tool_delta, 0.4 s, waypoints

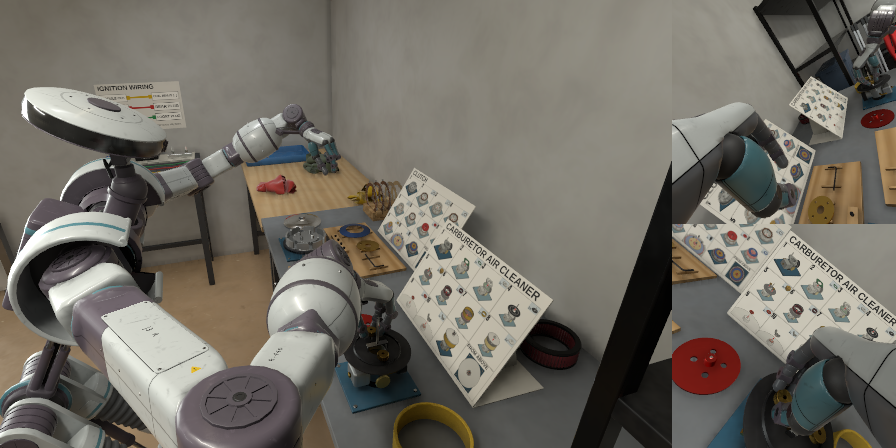R 75 643 770, 3 100 0, 89 -3 46, 14, tips 21 41 153, 34 75 155, 9 75 154. L -30 465 1450, 29 92 -26, -69 39 61, 12, tips 22 -35 153, 23 -81 155, 9 -54 92. Base. Camera 774, 0 43 90, 100 1 0

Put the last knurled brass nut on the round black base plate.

R500500505500500500486t502515496i499492498m500494498 L500500500500500500501t500500500i500500500m500500500 B500500500
